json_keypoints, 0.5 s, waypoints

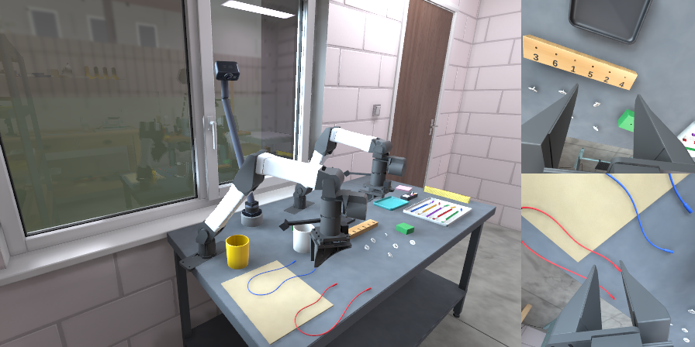R 450 -199 98, 3 1 -100, -74 67 -2, 30. L 398 295 123, 0 1 -100, 6 100 1, 75. Camera 800 -818 562, -65 71 -27, 74 67 0
{"right": {"points": [445.9, -201.0, 217.4, 468.7, -216.0, 97.9, 431.4, -182.5, 97.1]}, "left": {"points": [397.7, 293.4, 242.8, 400.3, 342.2, 123.4, 394.9, 247.4, 122.2]}}

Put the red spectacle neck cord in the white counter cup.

{"right": {"points": [483.7, -143.6, 150.5, 513.4, -147.5, 31.6, 464.8, -135.7, 29.7]}}
